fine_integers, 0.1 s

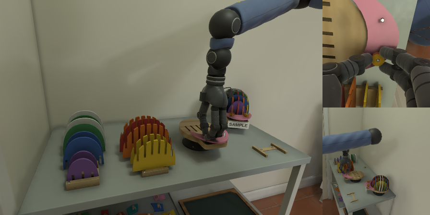R 571 79 914, 0 0 -100, -100 5 0, 11, tips 0 -18 176, 15 15 177, -15 16 177. Camera 59 504 1216, 86 -39 -32, -40 -92 5
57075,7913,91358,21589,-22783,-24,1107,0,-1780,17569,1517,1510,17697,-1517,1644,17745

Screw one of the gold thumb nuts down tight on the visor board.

56967,7707,91446,16174,-26844,46,0,0,-96,16790,1517,329,17220,-1517,296,17151
